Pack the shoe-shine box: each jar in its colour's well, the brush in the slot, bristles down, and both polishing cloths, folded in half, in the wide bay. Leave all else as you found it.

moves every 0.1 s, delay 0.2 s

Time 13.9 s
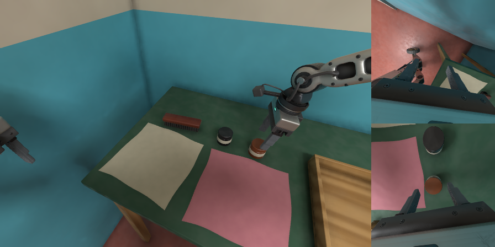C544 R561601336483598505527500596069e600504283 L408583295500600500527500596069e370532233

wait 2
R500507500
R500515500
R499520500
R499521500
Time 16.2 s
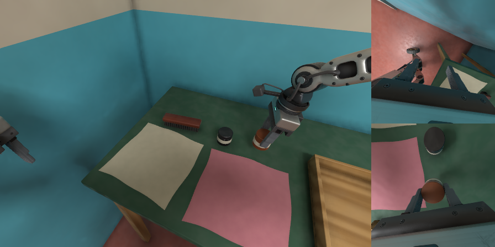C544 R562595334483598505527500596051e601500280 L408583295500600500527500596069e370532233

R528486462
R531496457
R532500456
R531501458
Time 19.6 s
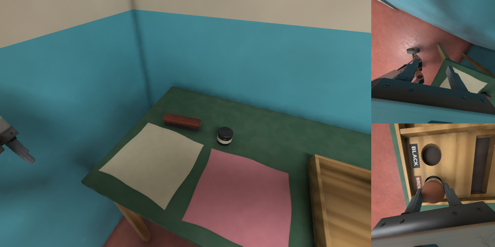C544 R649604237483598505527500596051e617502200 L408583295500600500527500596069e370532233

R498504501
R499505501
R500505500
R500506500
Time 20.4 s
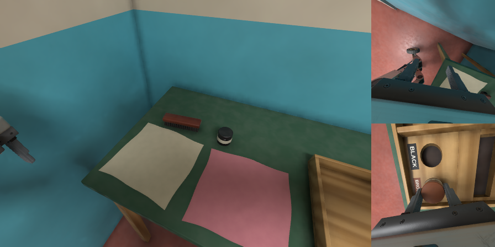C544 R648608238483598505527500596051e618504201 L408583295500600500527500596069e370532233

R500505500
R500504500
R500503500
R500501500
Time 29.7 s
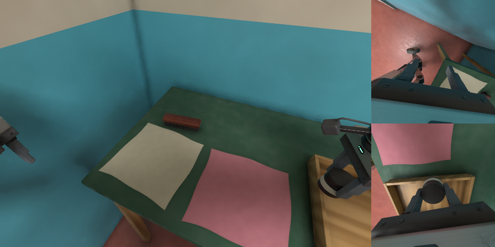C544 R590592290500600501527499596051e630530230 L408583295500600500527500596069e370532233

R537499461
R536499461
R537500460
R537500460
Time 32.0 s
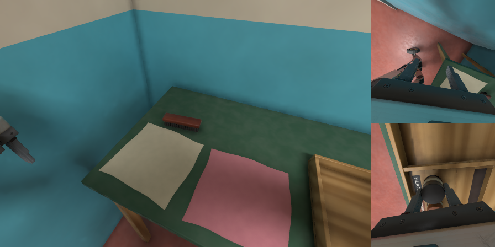C544 R630606246500600500527500596051e613516185 L408583295500600500527500596069e370532233

R500505500
R500505500
R500505500
R500505500
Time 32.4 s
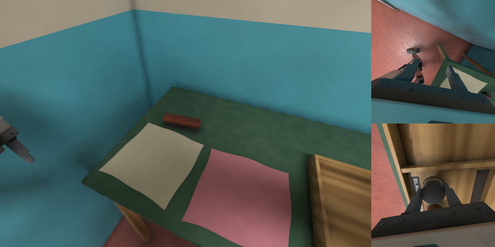C544 R630608246500600500527500596051e614516186 L408583295500600500527500596069e370532233

R500506500
R500506500
R500504500
hold
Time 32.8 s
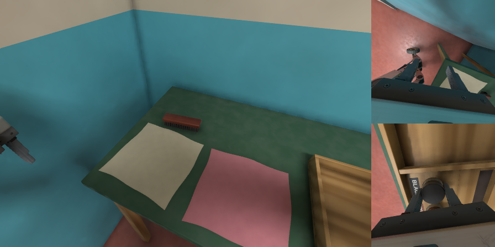C544 R630611246500600500527500596051e615517187 L408583295500600500527500596069e370532233

hold
R500500500500500500518
hold
hold
hold
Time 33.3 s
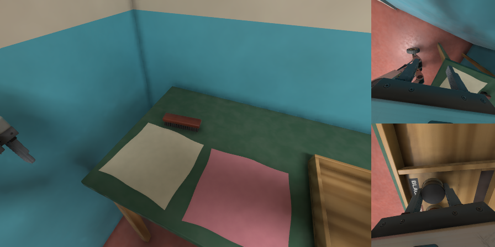C544 R630611246500600500527500596068e615517187 L408583295500600500527500596069e370532233

R500494500
R500483500
R497470501500500501500e490495489
R493461505501500502500e489495488
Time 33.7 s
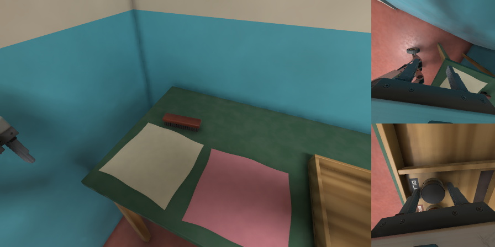C544 R630609246500600500527500596069e614516186 L408583295500600500527500596069e370532233

R483466515501500503500
R471482527501500503500
R462496536500500503500
R459500537500500503500
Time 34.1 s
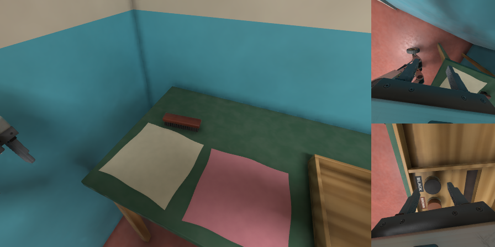C544 R625596250497600501527499596069e613515185 L408583295500600500527500596069e370532234

R459500537501500503500e522513532
R459500537502500503500e521516536
R459500537501500503500e521517541
R459500537501500503500
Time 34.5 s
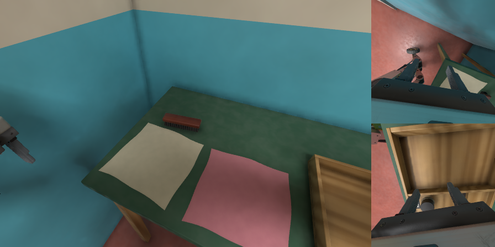C544 R608595266493600502527500596069e622519199 L408583295500600500527500596069e370532233

R460500537501500503500
R460500537501500503500
R460500537501501503500
R459500537501501504500
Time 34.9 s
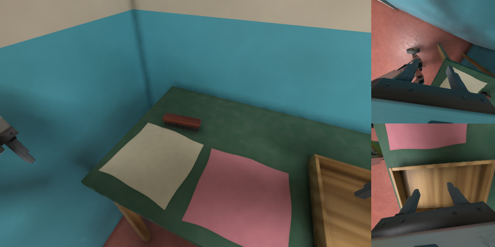C544 R591595282489599503527500596069e629527221 L408583295500600500527500596069e370532233

R459500537501500503500
R459500537501500503500
R459500537501500503500
R460500537501500503500e483512552
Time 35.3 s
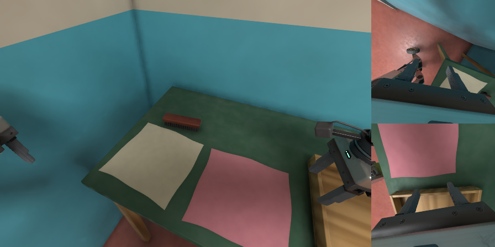C544 R573595298485599504528500596069e628536245 L408583295500600500527500596069e370532233

R460500537502500503500
R459499537502500503500
R459500536501500503500
R460500536501500503500
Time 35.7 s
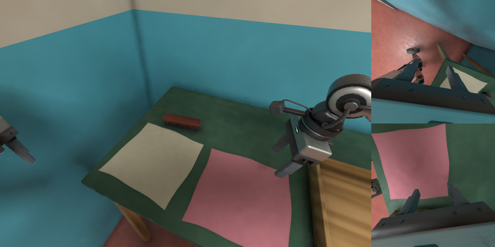C544 R556595314481598506528500596069e620541267 L408583295500600500527500596069e370532233

R460500537501500503500
R460499537502500503500
R459500537502500503500
R459500537502501503500
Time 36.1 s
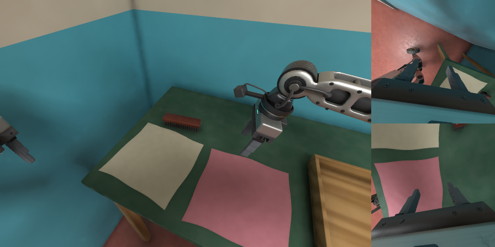C544 R538595330477597506528501596069e606545284 L408583295500600500527500596069e370532233

R460500537501501503500
R460499537501500503500
R460500537501500503500
R460500537502500503500
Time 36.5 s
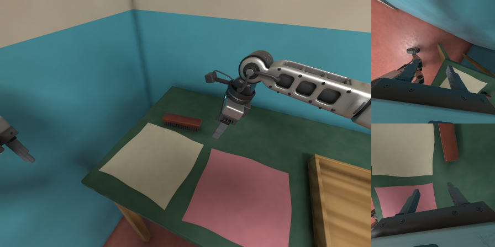C544 R521595346473596508529501596069e588546296 L408583295500600500527500596069e370532233

R461501536502500503500
R463504535502500503500
R469508529
R479513520501500501500
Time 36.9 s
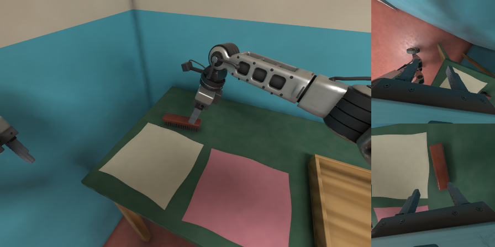C544 R504595362469595509528501596069e565545303 L408583295500600500527500596069e370532233

R490512512
R497507505
hold
hold
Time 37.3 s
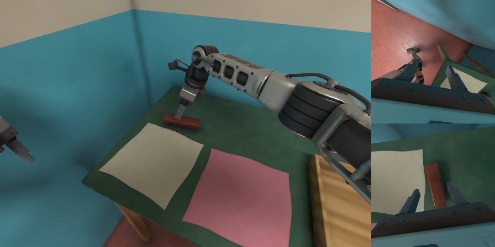C544 R496600369467594509528500596069e553545303 L408583295500600500527500596069e370532233

hold
hold
R501508501
R502516501
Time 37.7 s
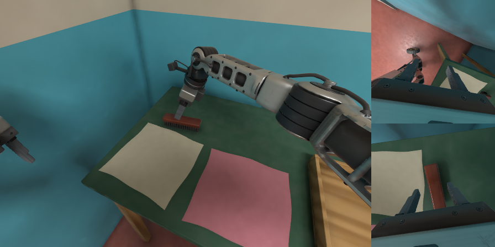C544 R496600369467594510528500596069e553545303 L408583295500600500527500596069e370532233

R502521501
R502522501500501500500
R501520501
R501516500
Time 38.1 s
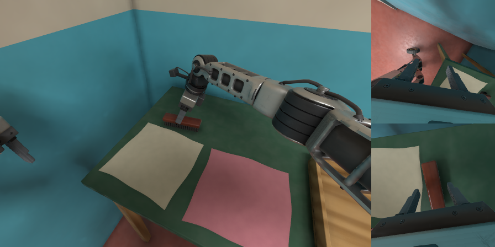C544 R497608370467594510529500596069e551549303 L408583295500600500527500596069e370532233

R501509500
hold
hold
hold
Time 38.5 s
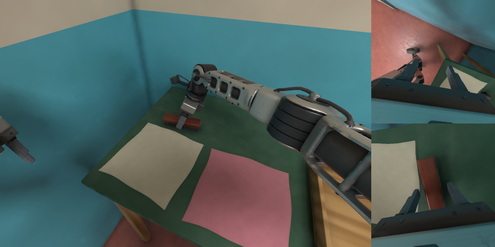C544 R497612370467594510529500596069e550551302 L408583295500600500527500596069e370532233

R500500500500500500465
hold
hold
hold
hold
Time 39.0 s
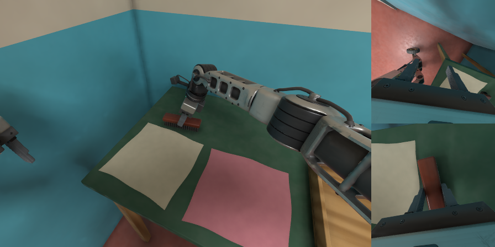C544 R497612370467594510529500596041e550551302 L408583295500600500527500596069e370532233

hold
R500493500
R500481500
R501467500500501500500
R504455498
R514456491500501500500
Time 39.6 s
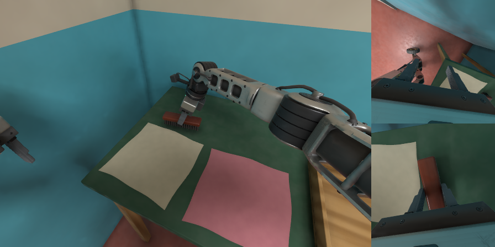C544 R497607370467594510529500596041e553548303 L408583295500600500527500596069e370532233

R529468482
R542483475500501501500
R547493472499501501500
R548499470499501500500
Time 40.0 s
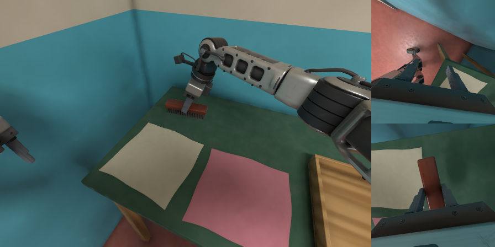C544 R506591365468594511531499595041e573543302 L408583295500600500527500596069e370532233

R548501470499501500500
R548501470499501500500
R548501470499501500500
R548501471
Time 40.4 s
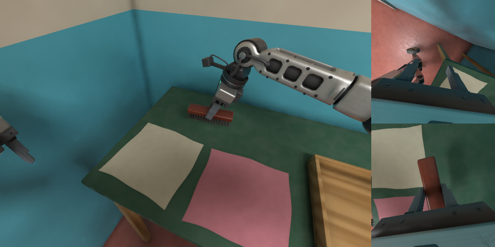C544 R526590352467594512533499595041e596545292 L408583295500600500527500596069e370532233

R548501471500501500500
R548501470
R548500470499501500500
R548500471
